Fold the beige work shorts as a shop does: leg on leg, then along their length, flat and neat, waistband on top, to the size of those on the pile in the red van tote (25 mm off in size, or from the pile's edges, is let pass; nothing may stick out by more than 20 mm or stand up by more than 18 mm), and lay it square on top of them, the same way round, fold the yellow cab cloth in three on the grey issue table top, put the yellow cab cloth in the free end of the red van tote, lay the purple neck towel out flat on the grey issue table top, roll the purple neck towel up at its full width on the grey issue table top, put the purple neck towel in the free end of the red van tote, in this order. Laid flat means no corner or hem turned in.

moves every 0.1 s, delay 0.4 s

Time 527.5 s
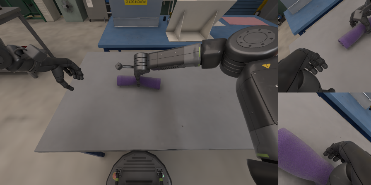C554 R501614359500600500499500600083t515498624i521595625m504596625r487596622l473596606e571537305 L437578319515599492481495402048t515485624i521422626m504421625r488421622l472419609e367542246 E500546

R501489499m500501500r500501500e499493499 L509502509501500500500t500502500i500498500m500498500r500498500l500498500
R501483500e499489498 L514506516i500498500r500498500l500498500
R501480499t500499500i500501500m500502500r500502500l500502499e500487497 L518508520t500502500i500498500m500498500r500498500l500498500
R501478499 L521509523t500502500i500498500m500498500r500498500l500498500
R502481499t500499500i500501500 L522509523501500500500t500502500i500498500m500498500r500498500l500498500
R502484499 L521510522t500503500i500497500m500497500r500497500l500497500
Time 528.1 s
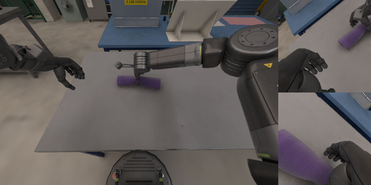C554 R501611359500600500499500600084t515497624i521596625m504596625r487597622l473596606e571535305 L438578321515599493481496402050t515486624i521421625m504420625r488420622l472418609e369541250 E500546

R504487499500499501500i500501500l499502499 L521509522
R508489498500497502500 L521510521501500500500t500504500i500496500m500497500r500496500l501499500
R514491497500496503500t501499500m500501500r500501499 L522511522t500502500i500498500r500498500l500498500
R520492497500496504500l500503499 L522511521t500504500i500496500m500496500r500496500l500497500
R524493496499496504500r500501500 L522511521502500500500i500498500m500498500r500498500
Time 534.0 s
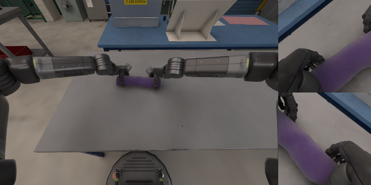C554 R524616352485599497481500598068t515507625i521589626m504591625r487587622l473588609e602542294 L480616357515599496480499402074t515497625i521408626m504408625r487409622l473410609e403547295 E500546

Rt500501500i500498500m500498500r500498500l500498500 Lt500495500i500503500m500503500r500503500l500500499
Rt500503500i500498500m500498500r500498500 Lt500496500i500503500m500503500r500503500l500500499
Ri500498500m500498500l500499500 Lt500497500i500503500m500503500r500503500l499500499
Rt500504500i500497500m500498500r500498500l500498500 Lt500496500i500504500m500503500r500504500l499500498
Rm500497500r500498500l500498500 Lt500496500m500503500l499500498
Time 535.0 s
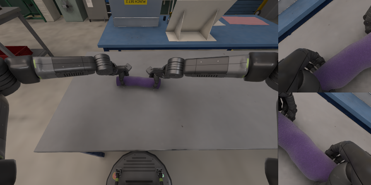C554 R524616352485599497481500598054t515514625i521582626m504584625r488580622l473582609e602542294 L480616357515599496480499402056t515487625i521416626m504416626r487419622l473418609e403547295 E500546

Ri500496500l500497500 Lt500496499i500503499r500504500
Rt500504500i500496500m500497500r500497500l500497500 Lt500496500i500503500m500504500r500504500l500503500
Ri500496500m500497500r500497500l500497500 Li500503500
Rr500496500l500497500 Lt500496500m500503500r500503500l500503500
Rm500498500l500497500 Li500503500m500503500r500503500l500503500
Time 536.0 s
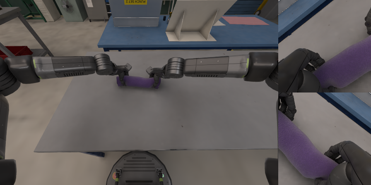C554 R524616353485599497481500598040t516520624i521574625m504575625r488571622l472572609e602542294 L480615357515599496480499402041t516480624i521424625m504425625r487428622l472427609e403547295 E500546

R500498500t500501500l500499500 L499499499
R501497502 L499498499
R501496504 L499496499t499499500
R502494506 L499494499
R502492506 L498492499m500501500
R502491505 L498491498r500501500l501501500
R501490503i500499500e498493500 L499490498
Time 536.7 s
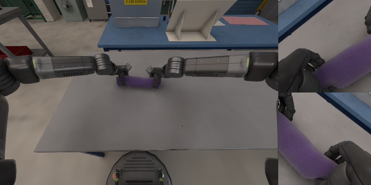C554 R524615353485599497481500598040t515520624i521574625m504575625r487569622l472571609e601541294 L480615357515599496480499402040t516481624i521425625m504426625r487430622l472429609e402546295 E500546

R501489502e498493500 L500489498i500501500m500501500r500501500
R501488501e499491499 L500489498
R501489500r500499499e500495499 L499489498t500499500
R501489500m500499500e500496499 L499489499l500501500
R500490500e500496499 L499489499r500501500
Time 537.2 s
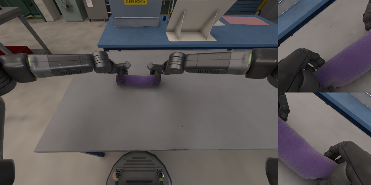C554 R524611356485599497481500598039t515520624i521573625m504575625r487569622l472571609e601539294 L480611357515599496480499402039t515480625i521425625m504427625r488431622l473430609e401545294 E500546

R500493500i500499500 L500493499t500499500i500501500m500501500
Lt500502500i500499500m500497500r500492500l500492500
Rl500499500 Lt500504500i500497500m500495500l500491500
Lr500492500l500492500
hold
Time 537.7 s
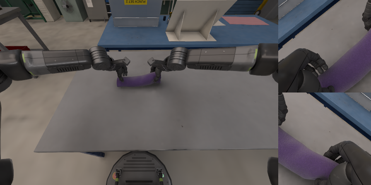C554 R525607357485599497481500598038t515520624i521573625m504574625r488568621l472571609e601536293 L479607357515599496480499402037t515479625i521426625m504428625r488432622l473430609e401542294 E500546

Lt500502500i500499500m500499500r500498500l500498500
L500499498i500499500m500499500r500498500
Li500499500l500499500
hold
R500500499 Lt500502500i500498500m500498500r500498500l500498500
Lt500503500i500497500m500497500r500497500l500497500
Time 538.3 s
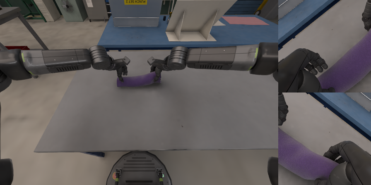C554 R525607357485599497481500598038t515520624i521573625m504574625r488568621l472570609e601536293 L479607357515599496480499402046t515483625i521423625m504423625r487423622l473420609e401542294 E500546

R500501499 L500499498i500498500r500498500l500498500
R500501499 Lt500504500i500496500m500496500r500496500l500497500
R500502499 L500499497t500502500i500498500m500498500r500498500
R500502499 Lt500505500i500495500m500495500r500495500l501497500
R500502499 Lt500502500i500498500m500498500r500498500l500498500
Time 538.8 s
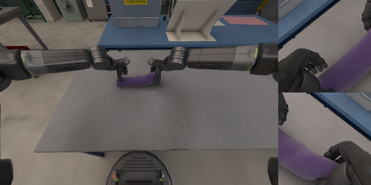C554 R525608357485599497481500598038t515520624i521573625m504574625r488568621l472570609e601536293 L479607356515599496480499402052t515486625i521420625m504420625r487419622l473417609e401542294 E500546

R500502499 L500499498t500506500i500494500m500494500r500494500l500497500
R500502499 Lt500503500i500498500m500498500r500498500l500497500
R500502498 L500499498t500507500i500494500m500494500r500494500l500496499
R500502498 L501499498t500503500i500497500m500498500r500498500l500498500
R500503499 Lt500506500i500494500m500494500r500494500l500494498
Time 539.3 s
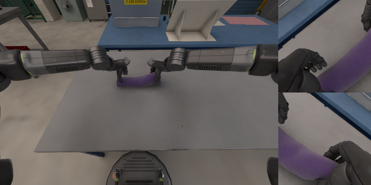C554 R525609356485599497481500598038t515520624i521573625m504574625r488568621l472570609e601537294 L479607356515599496480499402062t515491625i521415625m504415625r487414622l473413609e400542293 E500546

R500503499 Lt500503500i500497500m500497500r500497500l500497499
R500503499 Lt500506500i500494500m500494500r500494500l500494498
R500503499 L500500498t500503500i500497500m500497500r500497500l500497499
R500504499 Lt500505500i500495500m500494500r500495500l500495498
R500504499 L500501499m500496500
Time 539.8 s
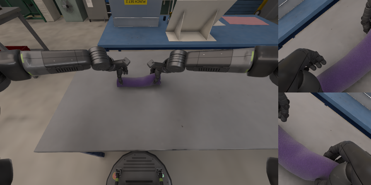C554 R525611356485599497481500598038t515520624i521573625m504574625r488568621l472570609e601538294 L479607356515599496480499402077t515499625i521407625m504408625r487407622l472406607e400542293 E500546

R500504498 L500504499
R499504498 L501509499
R499504498 L501515499
R499504499 L501518499
R500504499 L501517499e503508503
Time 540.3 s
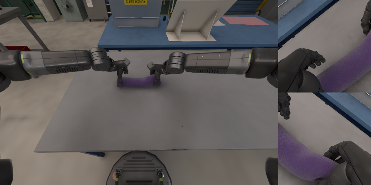C554 R525613356485599497481500598038t515520624i521573625m504574625r488568621l472570609e601540294 L480608355515599496480499402089t514505625i521401625m504401625r487401622l473402605e400543294 E500546

R500503499 L501513499e502505502
Le501502501
R500500499 L500501499
L500499499
hold
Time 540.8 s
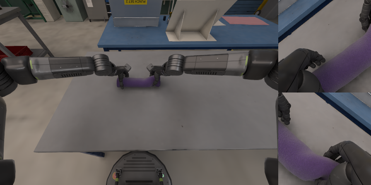C554 R524615356485599497481500598038t515520624i521573625m504574625r488568621l472570609e601541294 L480616355515599496480499402089t514505625i521401625m504401625r487401622l473401605e401547295 E500546

hold
Rl500501500 Lt501499500i500501500r500501500l499500500
Rt500499500i500501500m500501500r500504501l500504500 Lt501494501i500503501m500502500
Rt500498500i500503500m500502500r500508501l500508500 Lt500499500i500501500m500501500
Rt500497500i500503500m500503500r500508500l500508500 Lt500496501i500503500m500502500l500499499
Ri500502500m500502500 Lt500501500i500499500m500501500r500503500l500501500
Lt500502499i500499500m500500499r501500500l500498499
Rt500501500m500499500 Lt500502499m500499500r500503500l500499500
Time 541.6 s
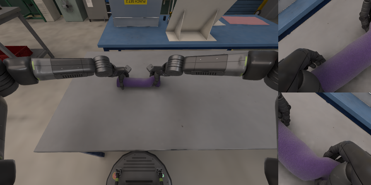C554 R524616356485599497481500598040t515519624i521574625m504575625r487572622l472574609e601541295 L480616355515599496480499402084t515502625i521403626m504402625r487402622l472403606e401547295 E500546

Rt500501500i500499500 Lt500499500i500502500m500501500r500505500l500501500
Rr500499500l500499500 Lt500499500i500501500m500503501r500501500l500499500
Lt500498500i500499500m500501500r500502500l500501500
Lt500494501i500501500m500501500
Lt500501500i500499500r500501500l499500500
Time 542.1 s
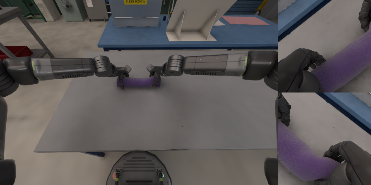C554 R524616356485599497481500598043t515518624i521576625m504576625r487577621l472579609e601541295 L480616355515599496480499402085t515503625i521403626m504402625r488405622l473405607e401547295 E500546

Lt500497500i500502500m500502500r500502500l500501501
Lt500494500i500503500m500503500
Lm500502500
Lt500503500i500498500r500497500l500498499
Rt500501500 Lt500499500i500501500m500502500r500503500l500503501
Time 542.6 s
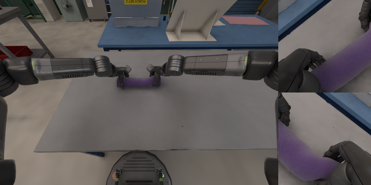C554 R524616356485599497481500598043t515518624i521576625m504575625r487576621l472578609e601541295 L480616355515599496480499402081t515500625i521404626m504405625r488407622l472405607e401547295 E500546

Lt500495500i500504500m500503500
Rt500503500i500498500m500499500r500495500l500495500
Rt500508499i500496500m500498500r500494500l500494500 Lt500504499i500499499m500502500r499500500l499498499
Rt500509498i500495499m500497499 Lt500505499i500498500m499500500
Rt500507499r500496500l501497500 Lt500499500i500501500m500501500r500503500l499500500
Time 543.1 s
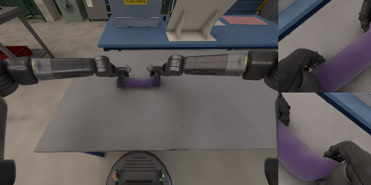C554 R524616356485599497481500598043t515518624i521576625m504575625r487576621l472578609e601541295 L480616355515599496480499402072t515494625i521407626m504408625r488410622l473411609e401547295 E500546

Rt500502500i500498500m500498500l501497500 Lt500491500i500505501m500503500
Li500505500
Rt500499500l500499500 Lt500501500i500502500m500503500r501500500l500497499
Rt500498500i500501500m500501500r500502500l500503500 Li500502500r500499500
Rt500496500i500502500m500502500r500505500l500506500 Lt500498500i500499500r500503500l500500499
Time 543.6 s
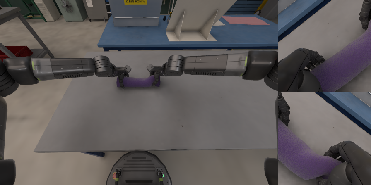C554 R524616356485599497481500598032t515525624i521571625m504572624r488569621l473571609e601541295 L480616355515599496480499402067t515492625i521409626m504411625r487413622l473414610e401547295 E500546

Rr500506500l500506500 Lt500491499i500501500m500502500
Rr500503500l500503500 Lt500490499i500502500l499500499
Rr500501500 Lt500492499i500503500m500502500r500502500l499499499
Rt500502500i500499500r500496500l500496500 Lt500494500i500504500m500504500r500503500l499500498
Rt501507500i500497500m500499500r500495500l500495500 Lt500495500i500504500r500504500l499500498
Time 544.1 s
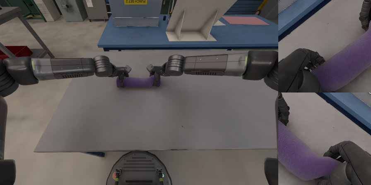C554 R524616356485599497481500598038t515521624i521574625m504573625r487573622l473575609e601541295 L480616355515599496480499402060t515488625i521412626m504414625r488415622l473416611e401547295 E500546

Rt501509499i500496499m500498500 Lt500495499i500505499m500504499r500504500l499502498
Ri500496499r500497500l500497500 Lm500504499r500504500l500502499
Rt500505499i500496500m500498500r500498500l500497500 Lt500495500i500504500m500504500r500504500l500503500
Rt500502500i500498500r500498500 Lt500496500i500503500m500503500r500504500l500503500
Rt499501500l500499500 Lt500496500i500504500m500503500r500503500l500503500
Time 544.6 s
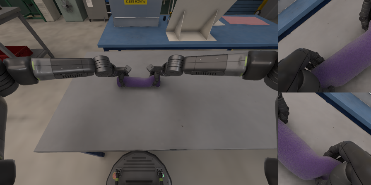C554 R524616356485599497481500598032t516525624i521572625m504573625r487569622l473572609e601541295 L480616355515599496480499402046t516479624i521417626m504418625r488420622l472419609e401547295 E500546

Rt499498500i499500500r500501500l500502500 Lt500495499i500504500m500504500r500504500l500503500
Rt499497500i500501500r500503500l500504500 Li500504500l500503500
Rt500497500r500504500l500504500 Lt499496499i500503500m500503500r500503500l500503500
Ri500499500r500502500l500502500 Lt499496500i500503500m500503500r500503500l500503500
Rt500503500i500499500r500496500l500496500
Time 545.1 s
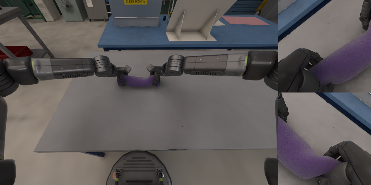C554 R524616356485599497481500598029t515526624i521570625m504571625r487568622l472569609e601541295 L480616355515599496480499402036t516474624i521423625m504424625r488425622l472423609e401547295 E500546

Rt500508499i500497500m500499500 Lt500496500i500503500m500503500r500502500l500502500
Rt500509499i500496500m500498500 Lt500495499i500503499m500504499r500502500l500502500
Li500504500r500502500l500502500
Rt500505499m500498500r500498500l500498500 Lm500504500r500502500l500502500
Rt500503500 Lt499496499i500503500m500503500
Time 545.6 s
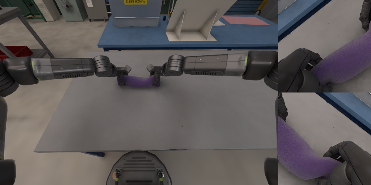C554 R524616356485599497481500598030t515525624i521571625m504571625r487567622l472569609e601541295 L480616355515599496480499402030t516471624i521426625m504426625r488429622l472427609e401547295 E500546

Rt500501500r500498500l500498500 Lt499495499i500503499m500503500r500502500l500502500
Rr500498500 Li500503499m500503499
Rt499501500r500498500l500498500
Rt499501500i500499500 Li500503500
Rt499500500 Lr500501500
R500497499 L500497499
R500495499 L499495499m500503500r500502500l500501500
R501491499 L499491500
R501490498 L499489500t499497500
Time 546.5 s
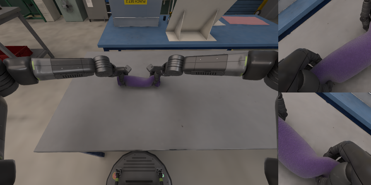C554 R524616356485599497481500598027t516527624i521569626m504568625r487564622l472565609e601541295 L480616355515599496480499402025t516469623i521428625m504430625r488432622l472431609e402547295 E500546

R501488498 L500488500t499498500i500501500
R500488499e499491499 L500488500t499499500m500501500l500501500
R500487499 L500487500r500502500
R500488499r500499500 L499488500t499499500
R501490499 L499490500
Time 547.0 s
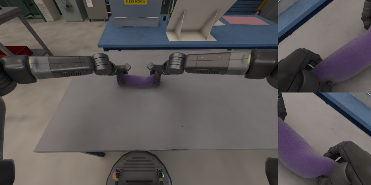C554 R525612356485599497481500598027t515526624i521569626m504568625r487564622l472565609e601540294 L480613355515599496480499402025t516469624i521429625m504431625r488434622l472432609e401545294 E500546

R500492499 L499492499t500499500
Ll500501500
R500497499 L500497499
hold
Lt499499500
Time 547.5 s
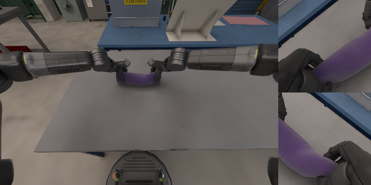C554 R525608356485599497482500598027t515526624i521569626m504568625r487563622l472565609e602536293 L480608356515599496480499402026t515471625i521429625m504431626r488435622l472433609e401543294 E500546

hold
R500496499 L500497499
R500492498 L500492498m500501500
R500486498 L500486498
R500481497 L500480497e500488498
R501477497 L500477497
R501476497 L499475497
R501475497 L499476497
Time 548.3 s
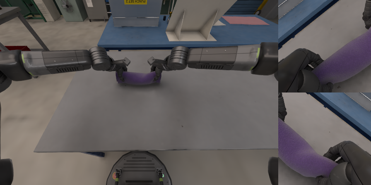C554 R525606355485599497481500598027t515526624i521569626m504568625r487563622l472565609e602535292 L480606356515599496480499402027t515472625i521429625m504431626r488435622l472433609e400542293 E500546

R500476497e500487496 L500476497e499494498
R500475497e500486495 L500476497e498489496
R500476497 L500475497e499487496
R500475497 L499475497e500485496
R500475497 L500475497
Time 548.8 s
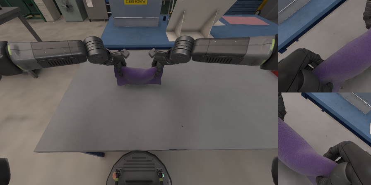C554 R525595355485599497481500598027t515526624i521569626m504568625r487563622l472565609e603530290 L479596355515599496480499402027t515472625i521429625m504431626r488435622l472433609e399537292 E500546

R501478497 L499478498
R501482497 L500482498
R500488498 L500488498
hold
hold
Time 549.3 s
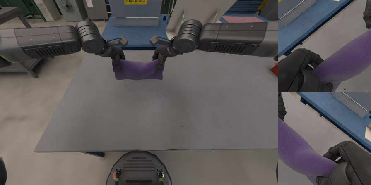C554 R525584353485599497481500598027t515526624i521569626m504568625r487563622l472565609e604525288 L479584354515599496480499402027t515472625i521429625m504431626r488435622l472433609e399530290 E500546

hold
hold
hold
hold
hold
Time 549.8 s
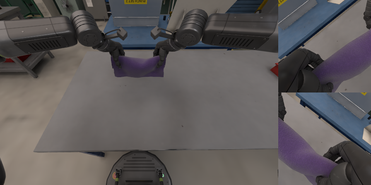C554 R525580353485599497481500598027t515526624i521569626m504568625r487563622l472565609e604524287 L479581353515599496480499402027t515472625i521429625m504431626r488435622l472433609e399529289 E500546

hold
hold
hold
hold
hold
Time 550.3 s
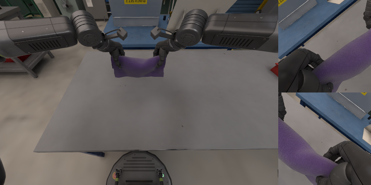C554 R525580353485599497481500598027t515526624i521569626m504568625r487563622l472565609e604524287 L479581353515599496480499402027t515472625i521429625m504431626r488435622l472433609e399529289 E500546

hold
hold
hold
hold
hold
